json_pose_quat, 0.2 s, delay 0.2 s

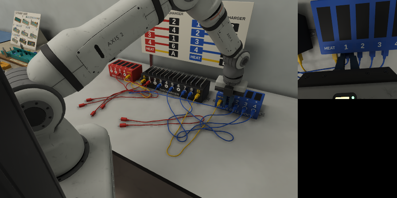R 307 -626 811, 10 -10 -99, -70 -71 0, 12. Base. Camera -309 -173 1316, 82 -15 -56, -21 -98 -4
{"arm": {"position": [0.307, -0.626, 0.811], "rotation": [0.026, 0.923, -0.379, 0.065], "gripper": 0.012}, "base": [0.000, 0.000, 0.000]}

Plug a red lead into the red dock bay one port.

{"arm": {"position": [0.306, -0.624, 0.814], "gripper": 0.027}}
